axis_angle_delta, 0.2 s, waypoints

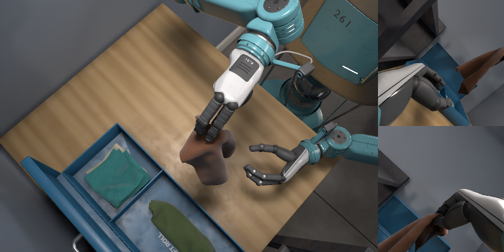R 549 -65 1260, 69 8 -72, 72 8 69, 0, tips 15 38 125, 21 52 126, 3 51 126. L 463 22 1010, 47 -88 3, -88 -47 -2, 34, tips 15 -22 125, 21 -71 126, 4 -71 125. Base. Camera 682 9 1773, -22 -20 -96, -69 72 1

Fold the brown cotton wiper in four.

right position: 0.5 0.5 0.4; rotation: -0.01 -0.58 -0.82 1.2; gripper: 0.0; thumb: 0.2 2.1 -0.8; index: -0.1 -1.3 -0.6; middle: 0.1 -0.8 -0.4
left position: 0.6 -0.9 0.5; rotation: -0.26 -0.15 0.95 6.8; thumb: 0.0 0.0 0.0
base: 0.0 0.0 0.0
